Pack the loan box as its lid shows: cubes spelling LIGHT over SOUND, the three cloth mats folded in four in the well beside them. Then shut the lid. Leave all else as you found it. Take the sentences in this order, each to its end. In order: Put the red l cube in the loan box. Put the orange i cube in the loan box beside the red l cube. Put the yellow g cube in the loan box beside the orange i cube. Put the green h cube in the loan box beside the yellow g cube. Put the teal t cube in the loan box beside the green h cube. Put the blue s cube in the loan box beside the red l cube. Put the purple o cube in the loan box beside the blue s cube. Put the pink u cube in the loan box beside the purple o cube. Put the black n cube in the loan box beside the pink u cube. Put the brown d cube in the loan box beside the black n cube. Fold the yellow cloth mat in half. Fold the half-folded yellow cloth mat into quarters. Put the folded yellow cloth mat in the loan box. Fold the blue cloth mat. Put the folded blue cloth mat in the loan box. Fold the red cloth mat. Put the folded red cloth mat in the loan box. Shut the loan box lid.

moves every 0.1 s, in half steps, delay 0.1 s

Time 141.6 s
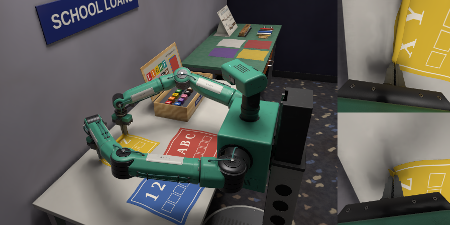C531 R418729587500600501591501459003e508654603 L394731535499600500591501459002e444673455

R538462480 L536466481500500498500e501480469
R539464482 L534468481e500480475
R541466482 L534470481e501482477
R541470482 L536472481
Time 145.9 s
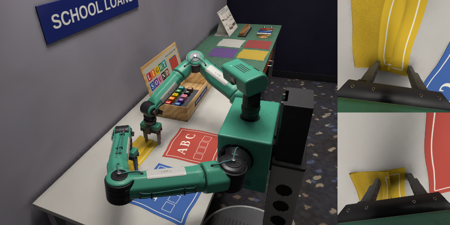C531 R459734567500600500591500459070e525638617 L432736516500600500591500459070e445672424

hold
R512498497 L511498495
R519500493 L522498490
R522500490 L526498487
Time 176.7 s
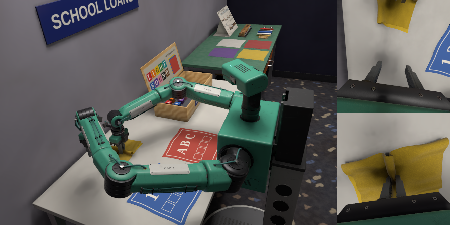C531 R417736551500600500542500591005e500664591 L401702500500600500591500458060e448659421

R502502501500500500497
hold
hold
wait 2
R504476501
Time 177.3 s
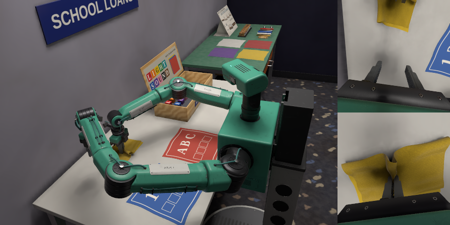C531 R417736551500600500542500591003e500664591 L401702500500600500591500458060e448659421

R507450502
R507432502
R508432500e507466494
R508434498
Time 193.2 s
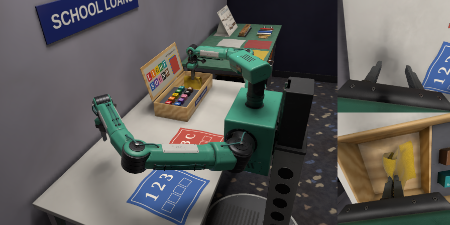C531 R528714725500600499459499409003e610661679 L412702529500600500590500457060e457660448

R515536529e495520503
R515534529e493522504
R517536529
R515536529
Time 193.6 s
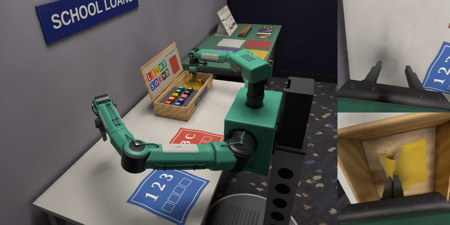C531 R531723731500600499459499409003e609665680 L412702529500600500590500457060e457659448

R515534527
R510520516
hold
hold
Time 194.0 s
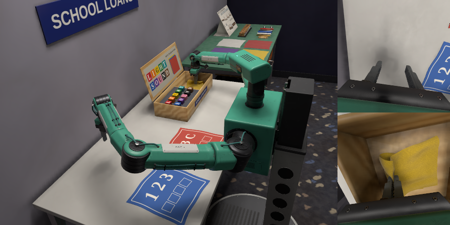C531 R534729736500600499459499409003e608668681 L412702529500600500590500457060e457659448

hold
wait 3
R501496496
hold
hold
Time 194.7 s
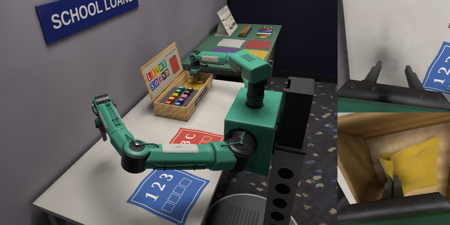C531 R534729736500600500459500409003e608668681 L412702529500600500590500457060e457659448

hold
R502472501
R506448507
R506436509
R506436507
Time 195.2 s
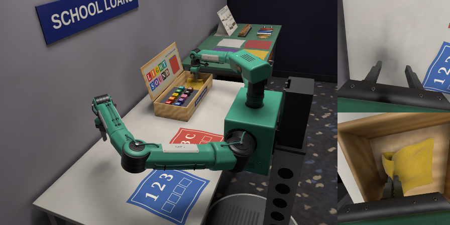C531 R534724737500600500459500409003e608666680 L412702529500600500590500457060e457659448

R504436507
R503436505
R503436503
R502436501
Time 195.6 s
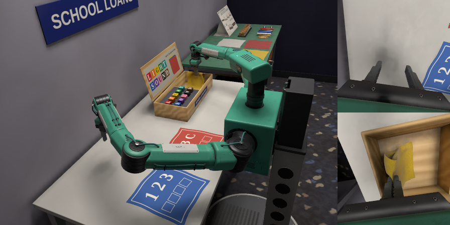C531 R535711739500600499459500409003e606663680 L412702529500600500590500457060e457659448

R504438499e480472495
R504440499
R502460500
hold
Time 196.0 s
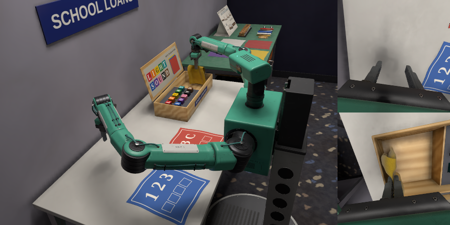C531 R535698740500600500459500409003e604658679 L412702529500600500590500457060e457660448

hold
hold
hold
hold
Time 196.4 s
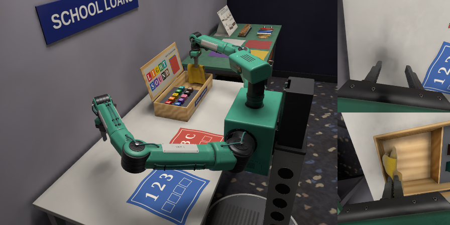C531 R535697740500600500459500409003e603657679 L412702529500600500590500457060e457660448

hold
hold
hold
hold
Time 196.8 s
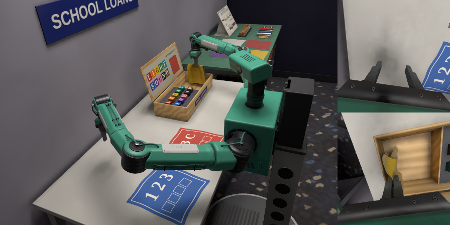C531 R535697740500600500459500409003e603657679 L412702529500600500590500457060e457660448

hold
hold
hold
hold
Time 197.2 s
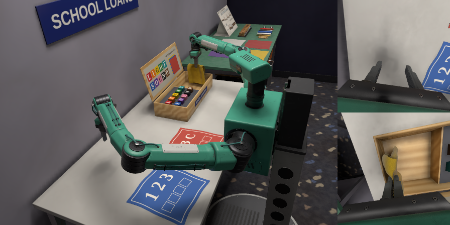C531 R535697740500600500459500409003e603657679 L412702529500600500590500457060e457660448

hold
hold
hold
hold
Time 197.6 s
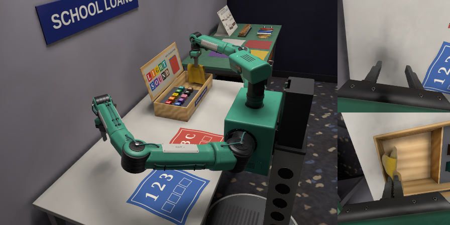C531 R535697740500600500459500409003e603657679 L412702529500600500590500457060e457660448

hold
hold
hold
hold
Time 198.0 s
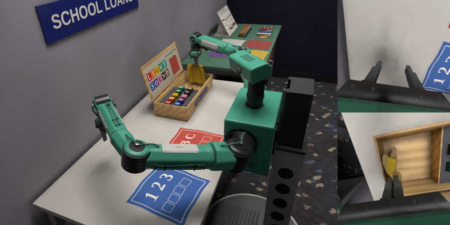C531 R535697740500600500459500409003e603657679 L412702529500600500590500457060e457660448

hold
hold
hold
hold
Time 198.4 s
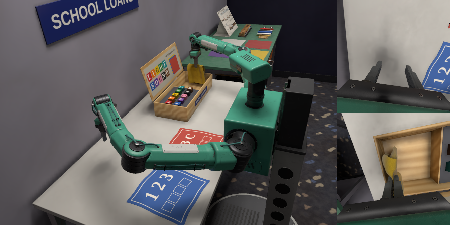C531 R535697740500600500459500409003e603657679 L412702529500600500590500457060e457660448

hold
hold
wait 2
R501500496
R498516490
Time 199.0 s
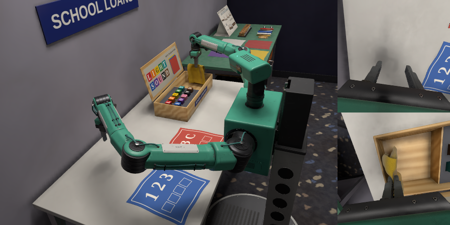C531 R535697740500600500459500409003e603657679 L412702529500600500590500457060e457660448

R496532484
R493536479
R488532470
R486524462
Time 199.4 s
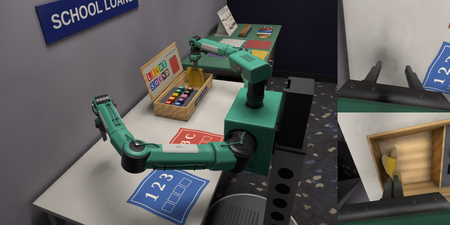C531 R534704737500600500459500409003e606660679 L412702529500600500590500457060e457660448

R485520458
R484520459
R484524461
R485526463
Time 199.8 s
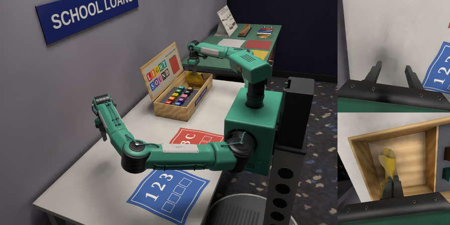C531 R530709729500600500459500409003e609662680 L412702529500600500590500457060e457660448

R485528463
R485528463
R485528465
R485530465e494502501
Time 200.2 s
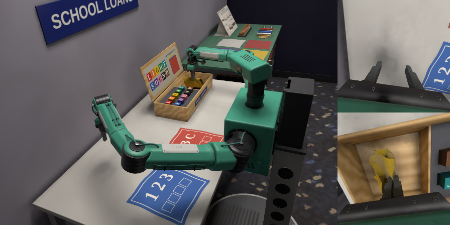C531 R527716721500600500459500409003e610664680 L412702529500600500590500457060e457660448

R487530466e492502502
R487530466e492504502
R487532466e490506502
R485532467e492502500
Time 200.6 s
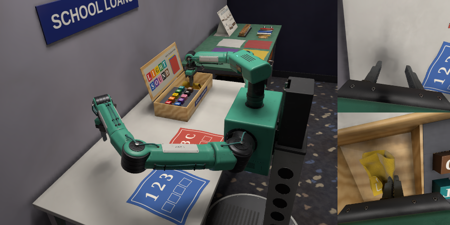C531 R524723715500600500459500409003e610665680 L412702529500600500590500457060e457659448

R488530468e490502500
R493516479e492506502
Re492504502
R501498498
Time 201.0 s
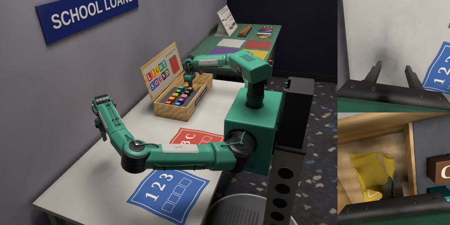C531 R521728710500600500459500409003e610666680 L412702529500600500590500457060e457660448

hold
hold
hold
R501498498500500500529
hold
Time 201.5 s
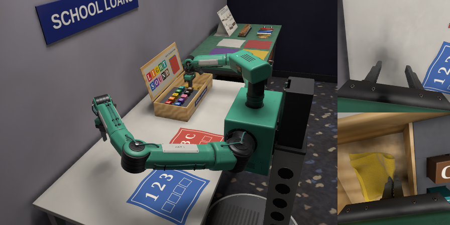C531 R522728710500600500459500409003e610666680 L412702529500600500590500457060e457659448

hold
hold
R501496498
R501494498
R500488498
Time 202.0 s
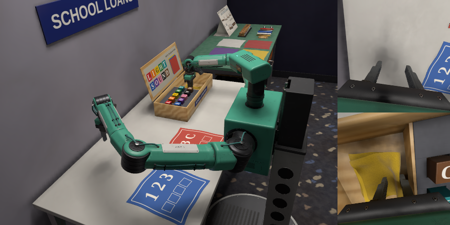C531 R522728710500600499459500409032e610666680 L412702529500600500590500457060e457659448

R500474498
R501460498
R501444496
R500432494
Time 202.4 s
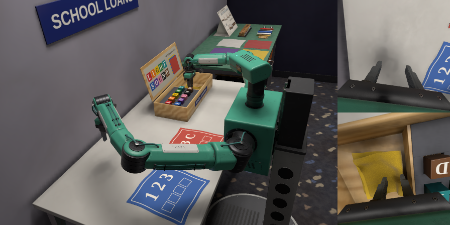C531 R522724710500600500459500409032e610665680 L412702529500600500590500457060e457659448

R498426492
R498434492e488472495
R499458494e489480497
hold
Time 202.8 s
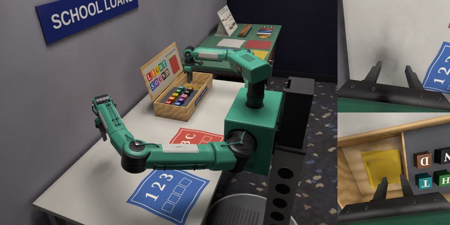C531 R521710709500600499459500409032e609661679 L412702529500600500590500457060e457660448

R501498498
hold
R502490491502498500518
R503460470502492500500
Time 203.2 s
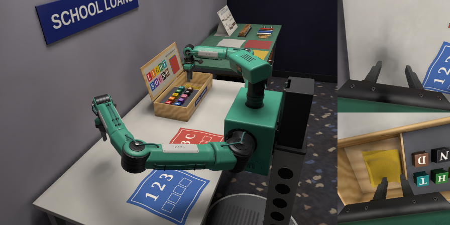C531 R521708709500600499459500409032e609660679 L412702529500600500590500457060e457659448

R504436450500484500500
R504438435500476500500
R503456431500470500500
R501474430500464500500
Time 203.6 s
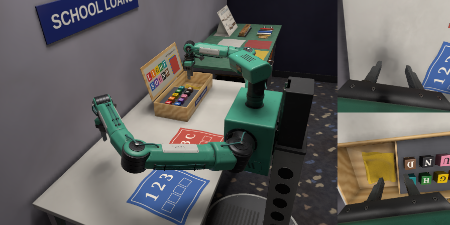C531 R522698700500600500469500405050e611658679 L412702529500600500590500457060e457659448

R501484430498462500500
R501490428498462499500e500492498
R501490428500464498500e497486497
R499488428500464500500
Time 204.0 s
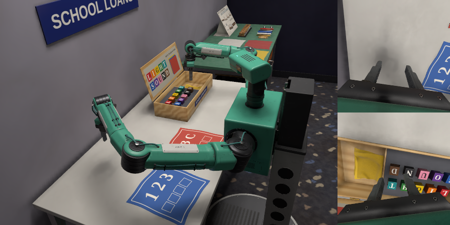C531 R522695685500600500495500400050e613658678 L412702529500600500590500457060e457659448

R501488428498462500500
R501490428498462500500
R499490430500464500500
R499490430500464500500
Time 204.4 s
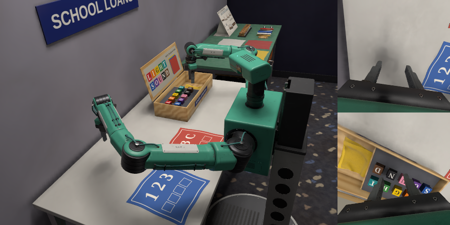C531 R522693670500600500523500403050e612656678 L412702529500600500590500457060e457660448

R501488428500462500500
R501490430498464500500
R501490428498464500500e478480495
R501490428500462498500e474476494
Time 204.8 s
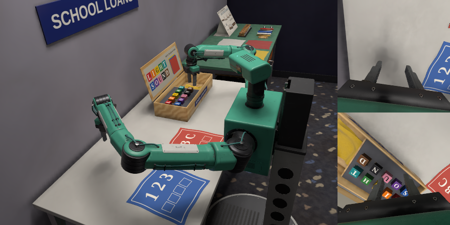C531 R522691656500600500548501412050e610654678 L412702529500600500590500457060e457660448

R501488428500462500500e474478494
R499490430498464500500
R500488432498464500500
R501490430500464500500
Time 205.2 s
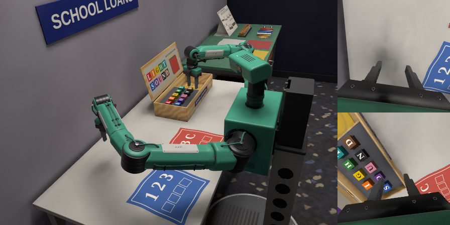C531 R522689641500600500570500429050e605650677 L412702529500600500590500457060e457659448

R501490428500462500500
R501490428500462500500e464474488
R501490436498466500500
R502494460498480500500
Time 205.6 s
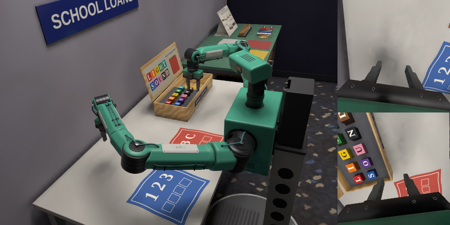C531 R521687626500600501587500451050e599646675 L412702529500600500590500457060e457660448

hold
R502498500
hold
hold
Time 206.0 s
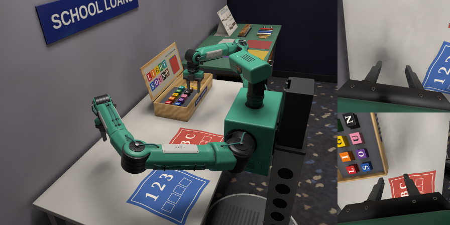C531 R522687621500600500591500459050e597644674 L412702529500600500590500457060e457660448

hold
B499503500
B495512500
B489524499
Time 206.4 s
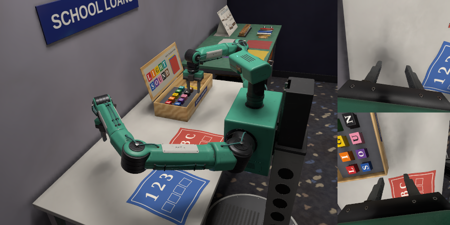C531 R521687621500600500591500459050e597644674 L412702528500600500590500457060e457660447

R501496489502500500500 B484536499
R501494489 B479546500
B476553500
B475556500
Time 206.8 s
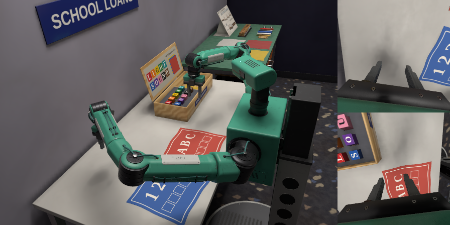C531 R522687602500600500591500459050e596644658 L412702510500600500590500457060e457660432

B475558500
B474558500
B476555500
B479548500
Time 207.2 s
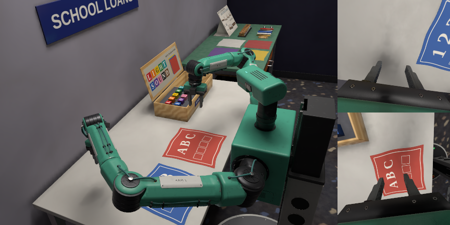C531 R521687576500600500591500459050e596644632 L411702483500600500590500457060e456660406

B483538500
B488527500
B494514500
hold
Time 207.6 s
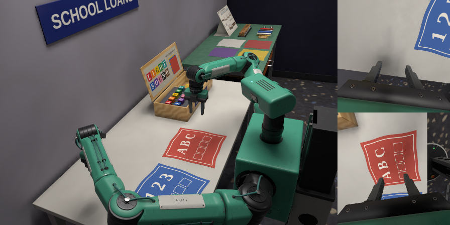C531 R521686559500600501591500459050e596644613 L411702467500600501590500457060e456660388

hold
hold
hold
hold
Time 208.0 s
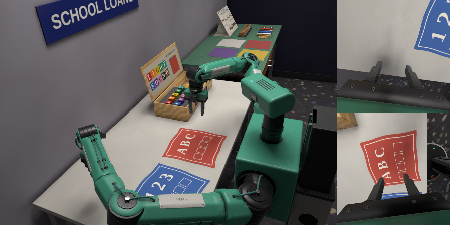C531 R521687560500600500591500459050e596644612 L411702467500600500590500457060e456660386

hold
hold
R485512463500502500505 L539502490500502500495
R469524423500504500500 L575504479
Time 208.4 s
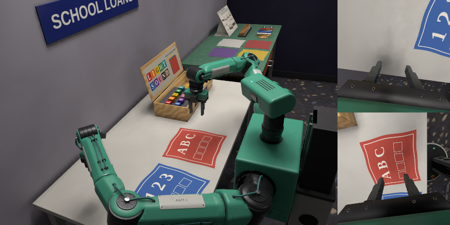C531 R521687559500600500591500458050e596644612 L412702467500600500590500457059e456660386

R461530401e410464469 L589506470500502500500
R459530403500504500500 L590508471500502500500
R460532407 L593508475500504500500e514502455
R461532409498504500500 L591506475e515498459
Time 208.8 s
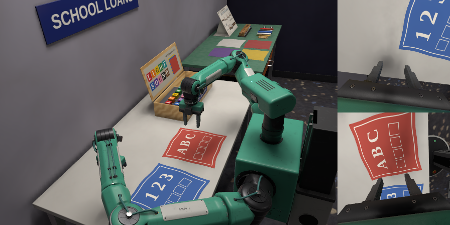C531 R512693539501600501590500456055e579637606 L430704462499600500589501455055e459661375

R460530407499504502500 L591506475500502498500e514500464
R460530405499504502500 L593506475500502498500e514502464
R460530407498504500500 L591506475500504498500
R461530409498504500500 L591506475
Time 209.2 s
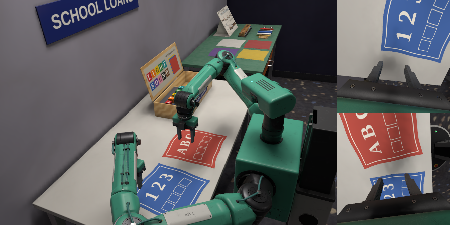C531 R504700520500600500588500453055e560633595 L449705457499600500588501453055e462661367

R461532409500504502500e415496431 L591508477500502498500
R464528414500504502500e425496430 L585506477500502500500
R478516446e454500456 L556502484
hold
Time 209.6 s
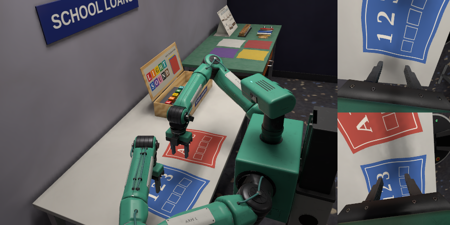C531 R496707501501600501587500451055e542632580 L467707452499600500587501451055e465661361

R500500502
hold
hold
hold
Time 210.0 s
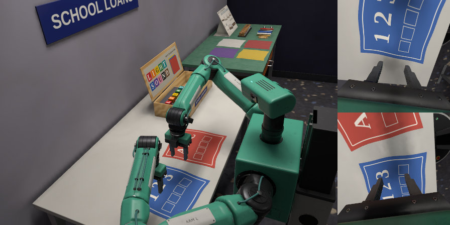C531 R495707500500600500587500451055e540632578 L468707452500600500587500451055e465661360

hold
hold
hold
R503534503 L504536507
R503570505 L505572513
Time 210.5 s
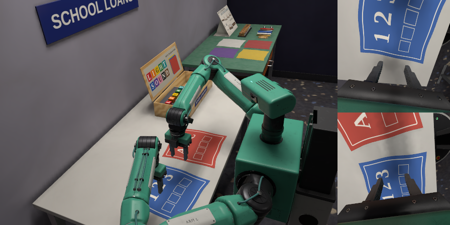C531 R495707500500600500587500451055e540632578 L468707452500600500587500451055e465661360

R502588508 L506590515e486534518
R500582506 L508584515e488528517
R503570503 L509572512e489526515
R504554501 L506556509
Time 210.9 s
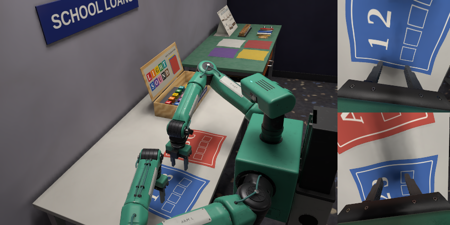C531 R495725502500600500587500451055e535639579 L469726455500600500587500451055e463667363

R502538501 L503542503
R502532501 L504534501
R502528501 L502528501
R502526501 L502526501
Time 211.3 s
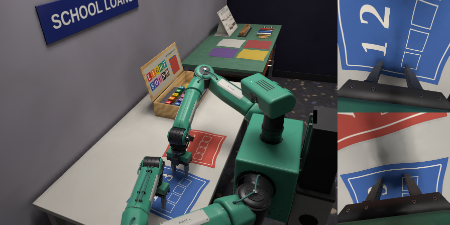C531 R495734502500600500587500451055e532644579 L469735456500600500587500451055e462672364

R502516501 L502516500
hold
L502510500
hold
R502504500500500500497 L502510500500500500497
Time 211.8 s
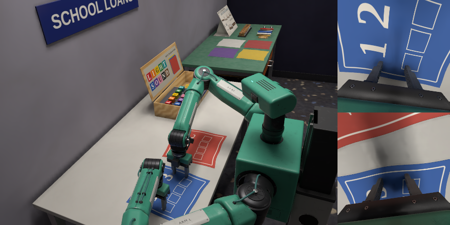C531 R495736502500600500587500451055e531646579 L469737456500600500587500451055e461673364

L502508500
L502508500500500500497
R500504502500500500497
L502508500500500500497
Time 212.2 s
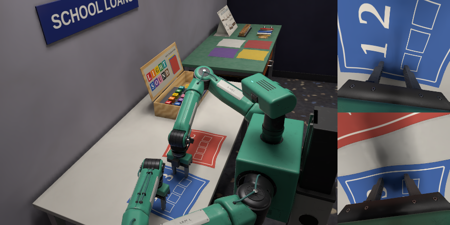C531 R495736502500600500587500451050e531646579 L469737456500600500587500451050e461673364

R502504501500500500497
Re500498498 L502508500498500500497
R502504500500500500497
L502508500500500500497
